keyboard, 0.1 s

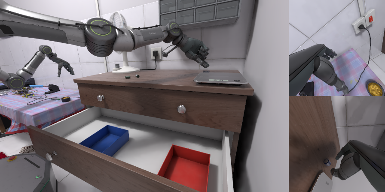R 313 72 716, 62 67 -40, 53 1 85, 20, tips 18 29 148, 18 83 149, 7 52 88, -12 48 79, -26 46 71. L -730 142 1249, 0 100 0, -47 0 -88, 114, tips 18 13 147, 25 -124 148, 5 -125 149, -15 -125 145, -33 -123 122. Camera 864, -2 30 95, 100 6 0

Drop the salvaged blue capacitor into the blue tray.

R> f8 x9
